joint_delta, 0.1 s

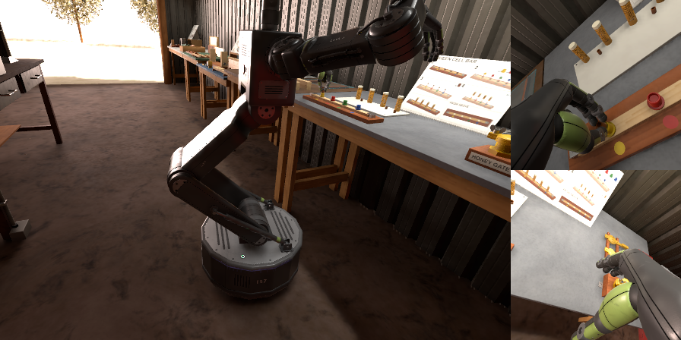R joints 118 66 -75 117 -90 97 -129, 408 -275 1095, 0 0 -100, 100 0 0, 96, tips 15 -12 123, 21 106 124, 4 106 125, -13 107 122, -28 104 102. L joints 97 78 -94 137 -125 78 -105, 408 295 892, 5 0 -100, -97 -22 -5, 5, tips 15 -36 124, 24 -55 125, 7 -57 125, -10 -40 63, -21 -39 57. Torso joints 310. Base. Camera -242 -1052 1132, 20 87 -45, 98 -20 5

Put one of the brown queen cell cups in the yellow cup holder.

L494500497499491495504497t500498499i500501500m500501500r500500501l501500500 B500500500
